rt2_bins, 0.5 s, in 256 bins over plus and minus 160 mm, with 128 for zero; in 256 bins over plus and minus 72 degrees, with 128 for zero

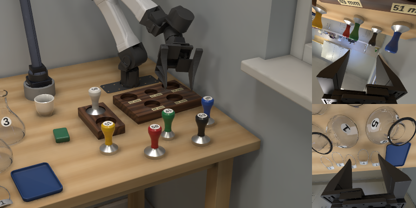R 398 -301 920, -1 -2 -100, -7 100 -2, 75. L 357 315 915, 88 -34 -35, 31 94 -12, 75. Camera 1532 -407 1568, -78 43 -46, 48 88 1

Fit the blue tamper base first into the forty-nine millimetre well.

0 128 128 128 128 128 128 0 137 131 130 126 136 147 71
